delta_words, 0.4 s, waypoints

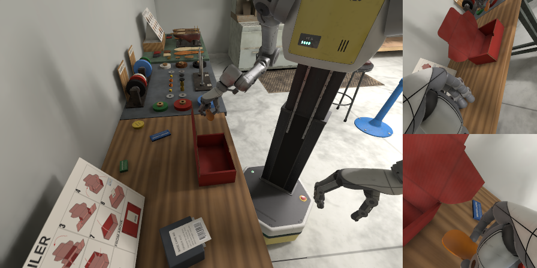R 26 593 838, -2 100 -3, -98 -3 -18, 18, tips 16 27 122, 17 74 123, 7 48 68, -11 46 61. L 337 472 255, -15 96 -21, 82 0 -57, 59, tips 12 -13 134, 25 -88 135, 7 -88 136, -12 -89 131. Base. Camera 715, -2 65 76, 100 2 0

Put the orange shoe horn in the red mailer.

R right 20 up 4 near 154 ccw 5 tipright 1 close 15t500507499i501493498m500500500r500499500 L left 2 down 1 near 1 open 1t500500500i500500500m500500500r500500500 B500500500
